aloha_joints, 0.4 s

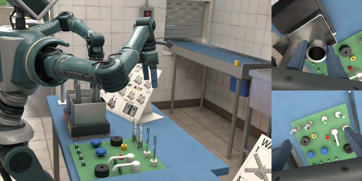R joints 104 85 -77 116 -84 109 -123, 361 -415 316, 14 -6 -99, -44 -90 -1, 101. L joints 110 0 -99 100 -72 77 -58, 328 -91 221, 1 -2 -100, 42 -91 2, 35. Torso joints 426. Base. Camera -458 -1290 623, 62 73 -28, 77 -64 4
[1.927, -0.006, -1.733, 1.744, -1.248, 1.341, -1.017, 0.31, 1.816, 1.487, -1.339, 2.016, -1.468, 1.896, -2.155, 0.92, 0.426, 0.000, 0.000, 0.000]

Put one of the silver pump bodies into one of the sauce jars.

[1.856, -0.027, -1.807, 1.752, -1.329, 1.274, -0.994, 0.22, 1.816, 1.487, -1.340, 2.017, -1.468, 1.896, -2.155, 0.92, 0.426, 0.000, 0.000, 0.000]
